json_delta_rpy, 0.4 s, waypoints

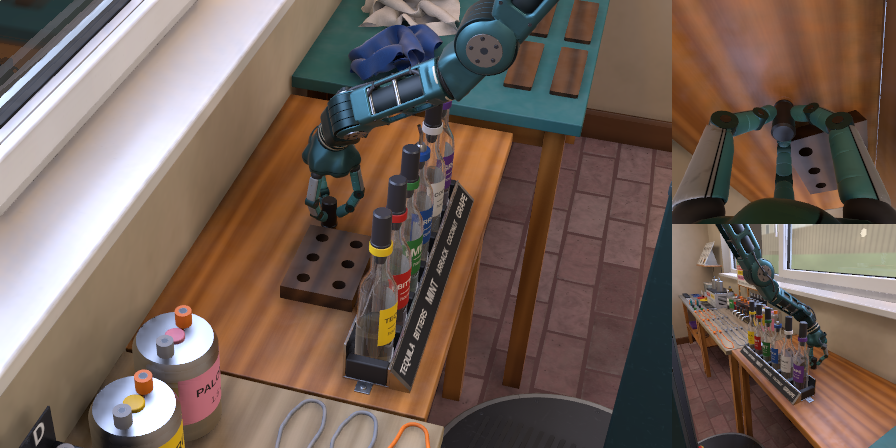R 491 29 36, 0 0 -100, -77 64 0, 21, tips 0 -19 151, 15 9 152, -17 10 152. Base. Camera -208 1405 1174, 36 -71 -60, -88 -46 3

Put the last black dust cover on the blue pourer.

{"arm": {"position": {"x": -0.3, "y": -0.1, "z": 7.2}, "rotation": {"roll": -0.5, "pitch": -0.1, "yaw": 0.3}, "grip": 0.04, "thumb": {"thumb_x": 0.0, "thumb_y": 26.2, "thumb_z": -15.6}, "index": {"index_x": -30.9, "index_y": -18.2, "index_z": -24.4}, "middle": {"middle_x": 32.9, "middle_y": -19.1, "middle_z": -25.2}}, "base": {"forward": 0.3, "left": 0.0, "turn_left": 0.0}}
